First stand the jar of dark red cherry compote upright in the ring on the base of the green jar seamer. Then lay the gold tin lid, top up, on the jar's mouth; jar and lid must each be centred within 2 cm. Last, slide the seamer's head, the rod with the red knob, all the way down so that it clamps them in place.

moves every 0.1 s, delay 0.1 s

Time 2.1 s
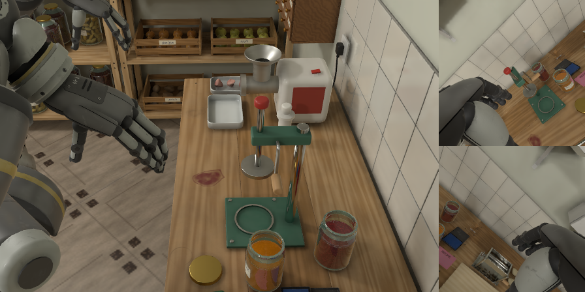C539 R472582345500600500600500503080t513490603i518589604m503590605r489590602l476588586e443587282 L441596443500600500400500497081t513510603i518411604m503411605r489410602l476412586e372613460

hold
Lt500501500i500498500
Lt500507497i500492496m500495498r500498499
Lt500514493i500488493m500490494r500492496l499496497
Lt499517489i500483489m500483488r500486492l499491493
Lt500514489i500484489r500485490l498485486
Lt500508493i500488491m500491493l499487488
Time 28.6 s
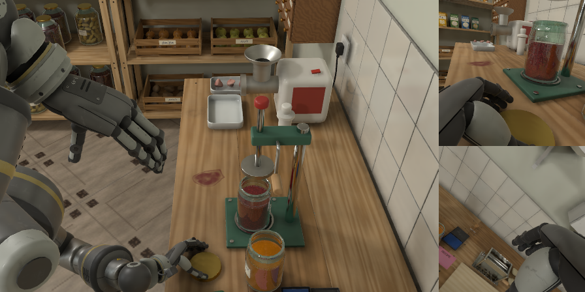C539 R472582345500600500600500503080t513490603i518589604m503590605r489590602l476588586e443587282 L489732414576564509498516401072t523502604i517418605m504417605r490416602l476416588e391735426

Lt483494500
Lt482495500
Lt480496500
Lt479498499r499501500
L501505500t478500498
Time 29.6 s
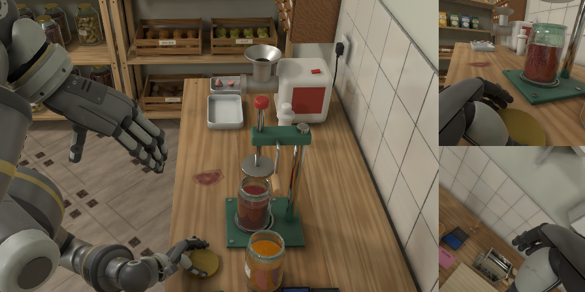C539 R472582345500600500600500503080t513490603i518589604m503590605r489590602l476588586e443587282 L489731414577564509498516401068t514498606i517418605m504417605r489417602l476417588e392735426

L499489500t480507495
L500487500t483505495
L500490500t492502497e507499503
L500495500t507500502e504498503
Lt516499504
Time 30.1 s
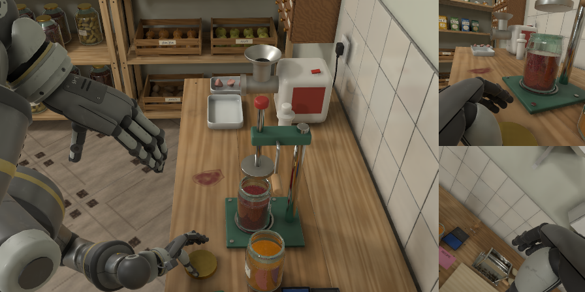C539 R472582345500600500600500503080t513490603i518589604m503590605r489590602l476588586e443587282 L489725414576565510498517401075t491505600i517418605m504418605r489417602l476417588e395735426

Lt516498504
Lt513500502i500498500m500499500r500498500l500499499
Lt508504500i500495500m500495500r500495500l500496498
Lt504507498i500492498m500492499r500493499l500494496
Lt502509497i500492497m500490498r500491498l500493496
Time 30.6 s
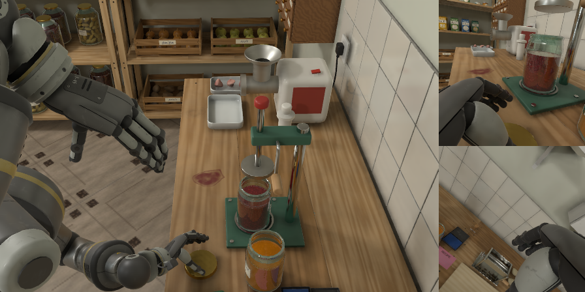C539 R472582345500600500600500503080t513490603i518589604m503590605r489590602l476588586e443587282 L489725414576565510498517402080t512507604i518414605m504415605r489414602l476414587e395735426

Ll501497498
hold
Ll500497498
hold
L500501500
L499504499
L497509498
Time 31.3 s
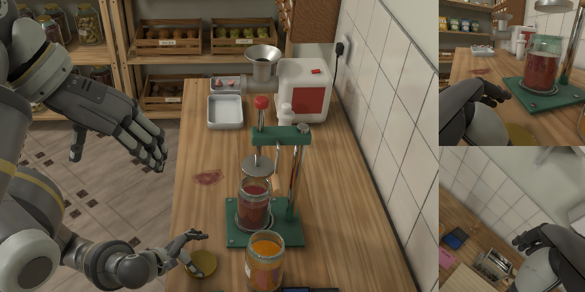C539 R472582345500600500600500503080t513490603i518589604m503590605r489590602l476588586e443587282 L489725414576565510498517402081t513514601i517411604m504406603r489406600l477408583e395735426

L497513498
L498514499
L499514499
L499511499
L500507500
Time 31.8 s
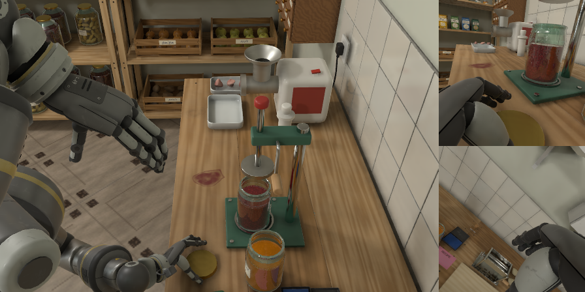C539 R472582345500600500600500503080t513490603i518589604m503590605r489590602l476588586e443587282 L488732413576565510498517402081t513514601i517410604m504406603r489406600l477408583e391735425

Lt498500500
hold
Lt496498501i500499500m500501501r500501501l500504503
Lt496494502i500504501m500505502r500505502l500507504
Lt496493503i500505502m500508502r500508502l500506504
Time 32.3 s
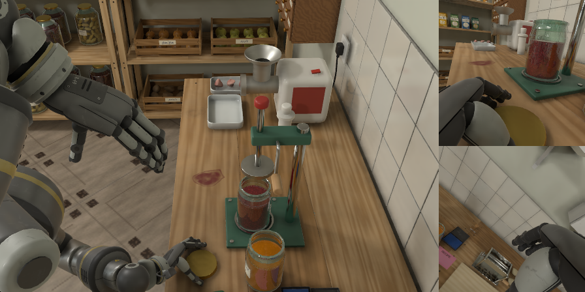C539 R472582345500600500600500503080t513490603i518589604m503590605r489590602l476588586e443587282 L488733413576564509498517401081t516515602i517410604m504406603r489406600l477408583e390735425

Li500504501m500506501r500506501
Li500503500m500504500
Lt496494502i500503500m500504500r500506501l500502501
Ll500503502
hold
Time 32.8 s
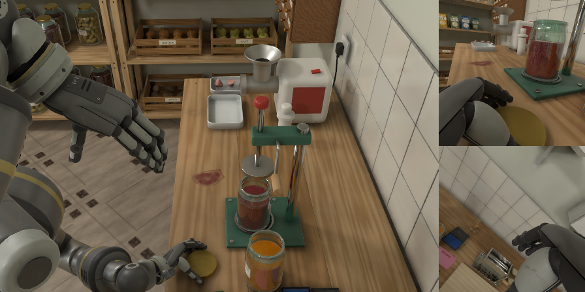C539 R472582345500600500600500503080t513490603i518589604m503590605r489590602l476588586e443587282 L488733413576564509498517401081t517511603i517417605m504415605r490412602l477414587e390735425

Lt496494501
hold
Lt496497501
Lt496496501i500501500r499503500
Lt496495501m500501500
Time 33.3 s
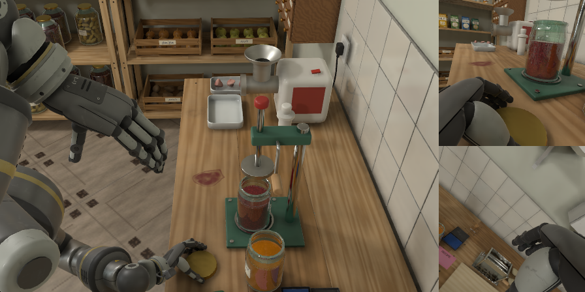C539 R472582345500600500600500503080t513490603i518589604m503590605r489590602l476588586e443587282 L488733413576564510498517402078t517508604i517417605m504417605r491414602l478417588e390735425

Lr499509500l499505502
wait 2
Li500501500m500502500r499502501l498500500
Lm500501500r499502501l498500500
hold
Lr499501501
hold
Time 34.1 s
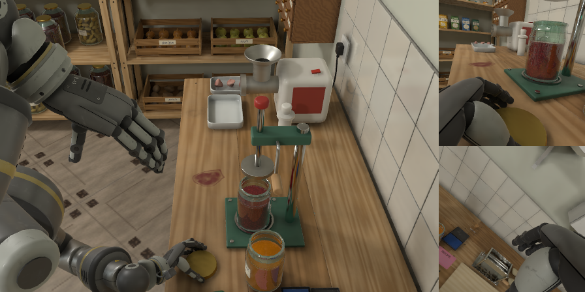C539 R472582345500600500600500503080t513490603i518589604m503590605r489590602l476588586e443587282 L488733413576564510498518402076t517507604i517420605m504417605r491418602l479422591e390735425

hold
L501502500r499500500
hold
L500500500
L500498500
L500494500r500501500e505499503
L500488500t500497501l498498499
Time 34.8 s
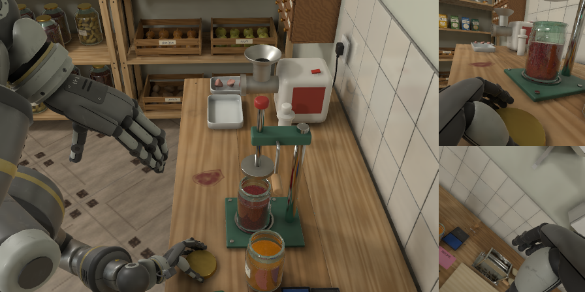C539 R472582345500600500600500503080t513490603i518589604m503590605r489590602l476588586e443587282 L488732413576565510498517402075t514506604i517420605m504417605r489416602l478424591e390735425

L501484500t499497501
L500484500
L500490500
L500496500
hold
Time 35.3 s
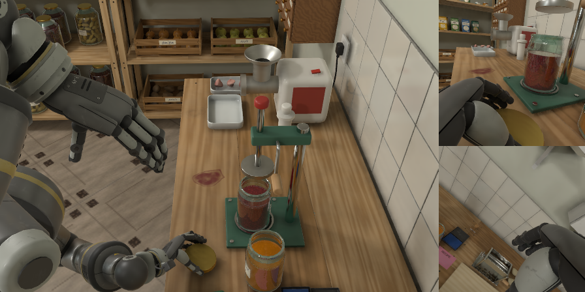C539 R472582345500600500600500503080t513490603i518589604m503590605r489590602l476588586e443587282 L488725413576565510498517402075t514506605i517420605m504417605r489416602l477424591e394735425

hold
L502492505500499498500
L504482511500499495500
L507471518501498492500e509495513
L508462524502498489500e513493516
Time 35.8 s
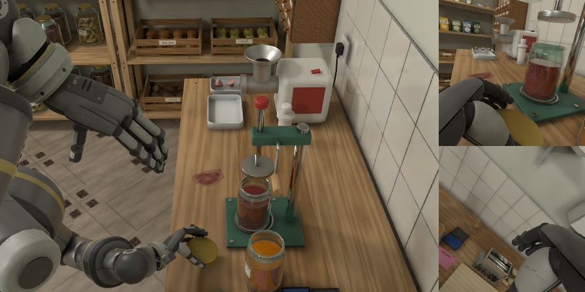C539 R472582345500600500600500503080t513490603i518589604m503590605r489590602l476588586e443587282 L489719417579561511500517402074t513506605i517420605m504417605r489416602l477424591e395735426

L510458528501497488500e514493516
L511459530501497487500e513492516
L512460532501497487500e512490516
L512464532501497488500e510491515
L510473526501498490500e507492512
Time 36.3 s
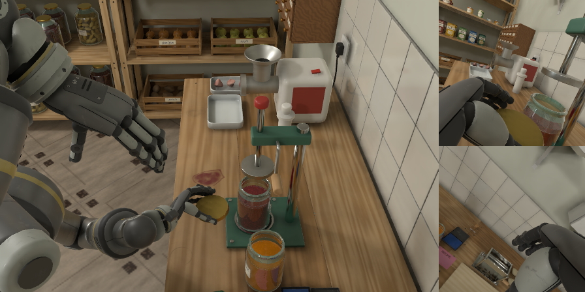C539 R472582345500600500600500503080t513490603i518589604m503590605r489590602l476588586e443587282 L495696433590540517510519402074t513506605i517420605m504417605r489416602l477423591e402730435

L507483518501498493500e504495509
L504492509501499496500e502498504
hold
L499500500
hold
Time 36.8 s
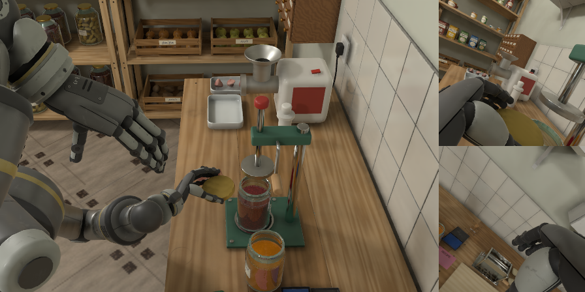C539 R472582345500600500600500503080t513490603i518589604m503590605r489590602l476588586e443587282 L498690440593532519513519403074t513506605i517420605m504417605r489416602l477423591e404728439

L501501501
L507501505l500499500
L515501510
L524502515
L529503517e517494505
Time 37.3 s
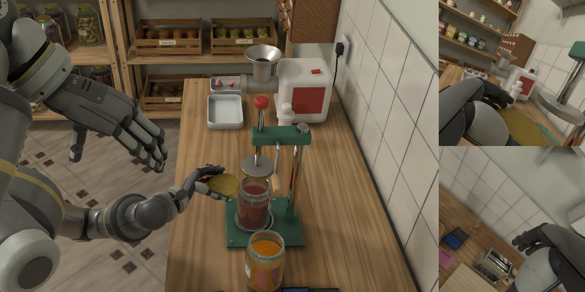C539 R472582345500600500600500503080t513490603i518589604m503590605r489590602l476588586e443587282 L502690443593532519513519403074t513506605i517420605m504417605r489416602l477422591e406728439

L531503514e519494504
L530503509e521496500
L526504504e519498496
L522505501e516499495
L516505499e511499496
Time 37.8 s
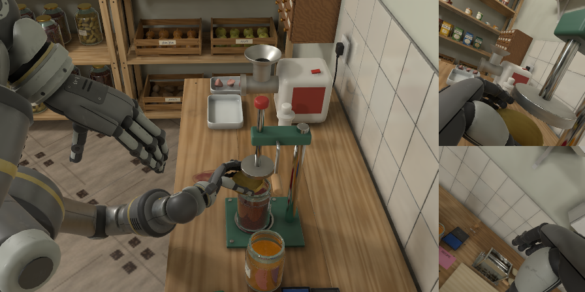C539 R472582345500600500600500503080t513490603i518589604m503590605r489590602l476588586e443587282 L518692449593532519513519403074t513506605i517420605m504417605r489416602l477422591e416725440

L510505499
hold
L501502500
hold
hold
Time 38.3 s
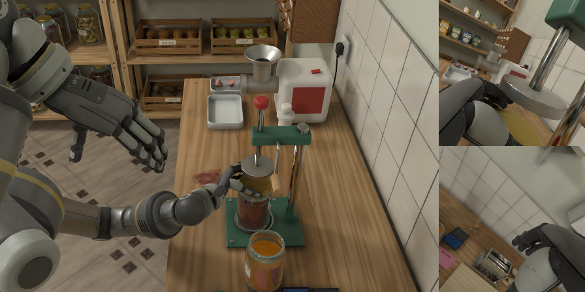C539 R472582345500600500600500503080t513490603i518589604m503590605r489590602l476588586e443587282 L522693449593532519513519403074t514505605i517420605m504418605r490416602l477422591e420725439

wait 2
Lt498499500i500498500m500499500r500501500l500499499
Lt498503499i500494499m500495500r500496500l499494497
Lt498508497i500490498m500491499r500492499l500491496
Lt499509496i500490497m500491498r500492499l500489494
Lt500507497r500494499l500493496
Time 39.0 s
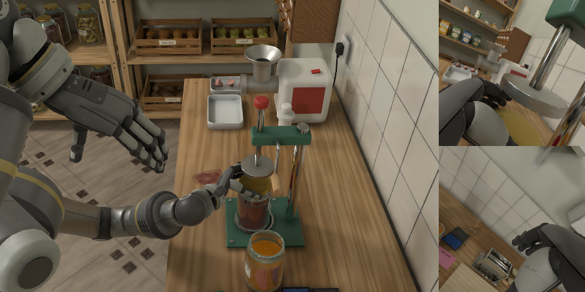C539 R472582345500600500600500503080t513490603i518589604m503590605r489590602l476588586e443587282 L522694449593532519513519403081t513509603i517412604m504411605r490410601l477415587e420725439

Ll499495497
L495499500t500503498i500497498m500497498r500497498l499496497
L485500500t500505497i500495497m500495497r500495497l500495496
L476496500t500504498l500497497
L470488501499500499500e479499509
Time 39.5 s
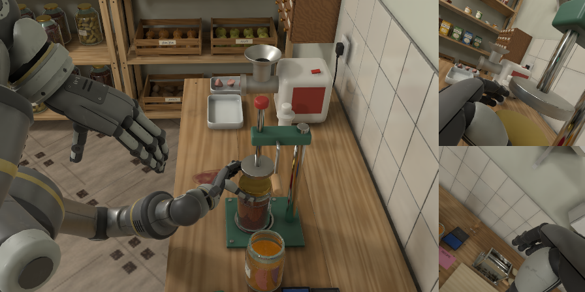C539 R472582345500600500600500503080t513490603i518589604m503590605r489590602l476588586e443587282 L518694449593532519513519403081t513517600i517404600m504404601r489404599l477408583e417726439

L475474501498501497500l499497498e490495511
L488459501497502495500e511491509
L498449500497502495500e527488507
L501446500497502495500l500499499e534484506
L501445501497502494500e536481506
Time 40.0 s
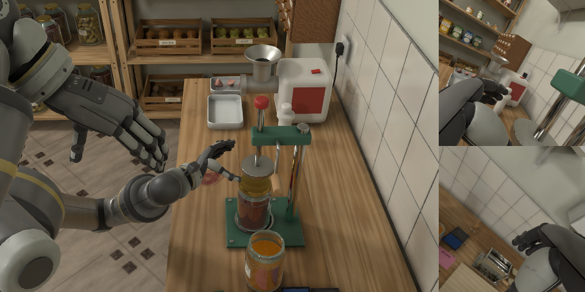C539 R472582345500600500600500503080t513490603i518589604m503590605r489590602l476588586e443587282 L510673449595526515512514402081t513518599i517403599m504402600r489402598l476405580e418722444

L501446501497503494500e537479505
L502447501496503494500e538476504
L502447500496502494500e538472503
L501446500497502495500e537468501
L500446501497502495500e535466500
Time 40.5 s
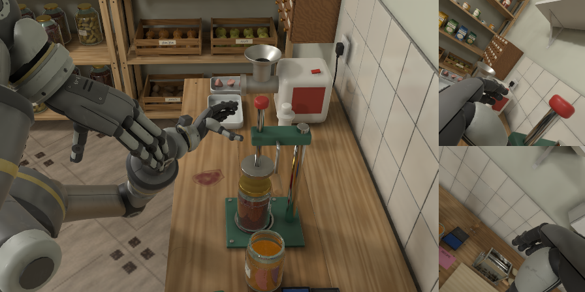C539 R472582345500600500600500503080t513490603i518589604m503590605r489590602l476588586e443587282 L511643449598516509508506401081t513518599i517403599m504402600r489402598l476405580e438710446

L506448501497502494500e533465498
L516452501497502494500e531465495
L528464502497502496500e526471492
L542482504e520482489
L551495504500500499500e516490487
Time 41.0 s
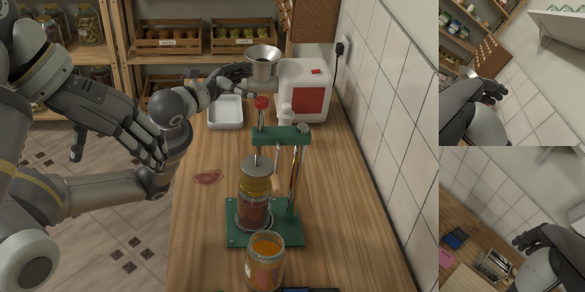C539 R472582345500600500600500503080t513490603i518589604m503590605r489590602l476588586e443587282 L520618450600508505505500400081t513518599i517403599m504402600r489402598l476405580e456691444

L553501504e514492487
L545502504500500499500e512492489
L532501502e509494491
L519501501e505496494
L508501501
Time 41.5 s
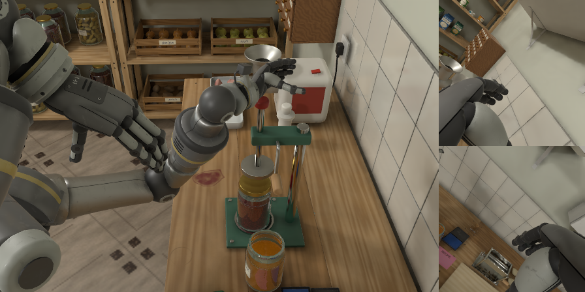C539 R472582345500600500600500503080t513490603i518589604m503590605r489590602l476588586e443587282 L543619452600507505505500400081t513518599i517403599m504402600r489402598l476405580e464686438

hold
hold
hold
L500506500
L500512500
L500516500
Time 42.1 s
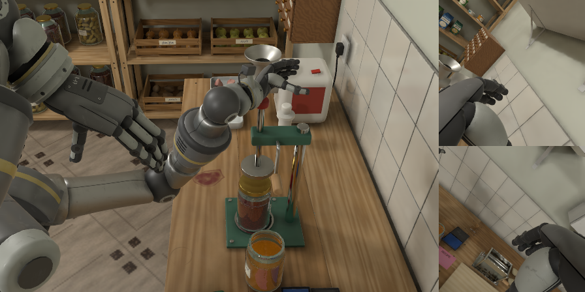C539 R472582345500600500600500503080t513490603i518589604m503590605r489590602l476588586e443587282 L544620452600507505505500400081t513518599i517403599m504402600r489402598l476405580e464686438

L500517500
L500519500
L500519500
L500519500e491513503
L500519500
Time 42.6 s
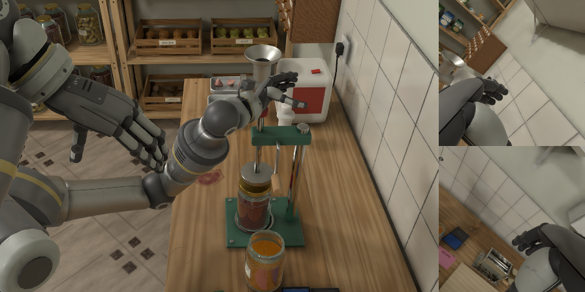C539 R472582345500600500600500503080t513490603i518589604m503590605r489590602l476588586e443587282 L544628452600507505505500400081t513518599i517403599m504402600r489402598l476405580e461692438

L500518500
L500516500
L500512500
hold
hold
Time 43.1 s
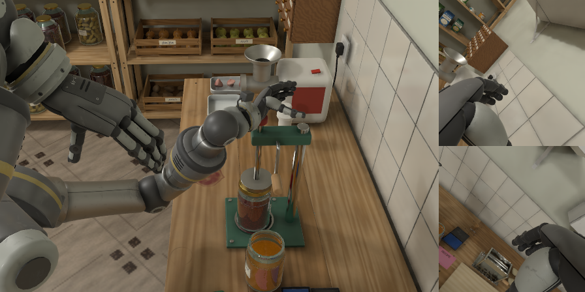C539 R472582345500600500600500503080t513490603i518589604m503590605r489590602l476588586e443587282 L544633452600508505505501400081t513518599i517403599m504402600r489402598l477404580e458696439

hold
L500503501
L499494500
L491484497
L480476493e502492502
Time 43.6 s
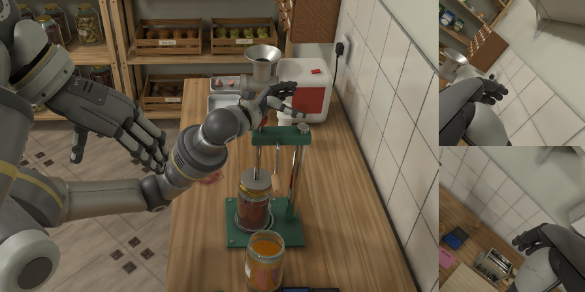C539 R472582345500600500600500503080t513490603i518589604m503590605r489590602l476588586e443587282 L544633452599510505505501400081t513518599i517403599m504402600r489402598l477405580e459695438

L468480488e498496505
L460490484e494503505
L458496483e494506504
L458496484e495503503
L459496484e497501503
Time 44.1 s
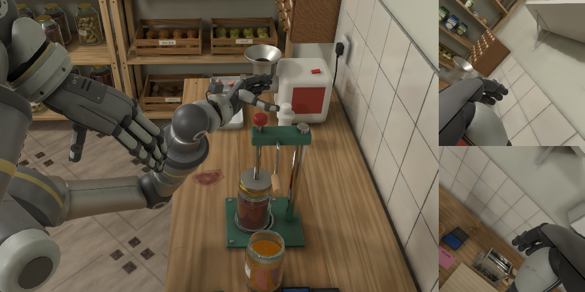C539 R472582345500600500600500503080t513490603i518589604m503590605r489590602l476588586e443587282 L527625445600507505505500400081t513518599i517403599m504402600r489402598l476405580e458694440

L462496485e499498502
L472498489
L482498493
L491499496
hold
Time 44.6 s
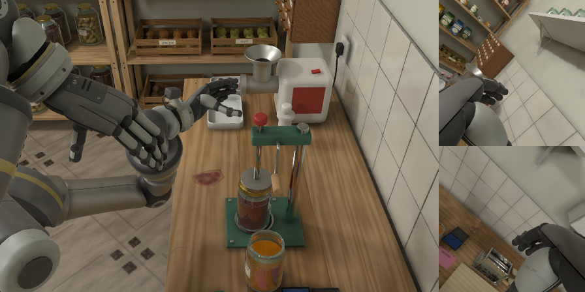C539 R472582345500600500600500503080t513490603i518589604m503590605r489590602l476588586e443587282 L509623438600507505505500400081t513518599i517403599m504402600r489402598l476405580e457694441

hold
hold
L500500500
hold
hold
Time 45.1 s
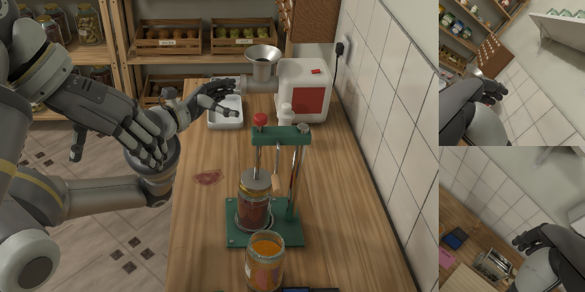C539 R472582345500600500600500503080t513490603i518589604m503590605r489590602l476588586e443587282 L508623438600507505505500400081t513518599i517403599m504402600r489402598l476405580e458694441

hold
hold
hold
hold
hold
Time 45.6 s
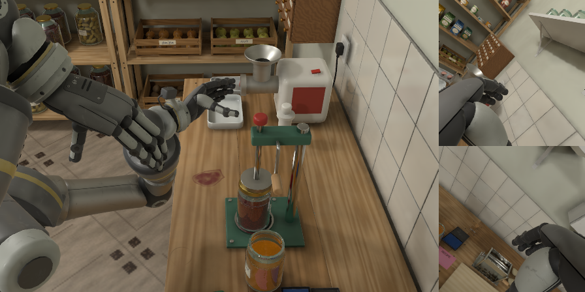C539 R472582345500600500600500503080t513490603i518589604m503590605r489590602l476588586e443587282 L508623438600507505505500400081t513518599i517403599m504402600r489402598l476405580e458693441

done
